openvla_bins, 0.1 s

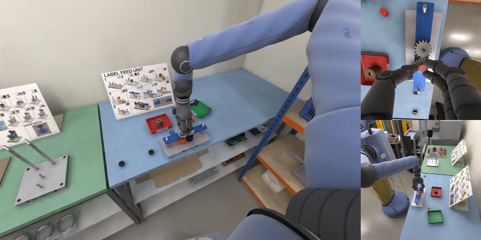R 10 47 747, 0 72 69, 44 62 -65, 10, tips 0 -17 176, 15 16 178, -15 15 177. Base. Camera 673, 0 -72 -70

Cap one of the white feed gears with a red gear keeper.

128 128 128 128 128 128 0 128 128 128 128 128 128 128 128 128 128 128 128
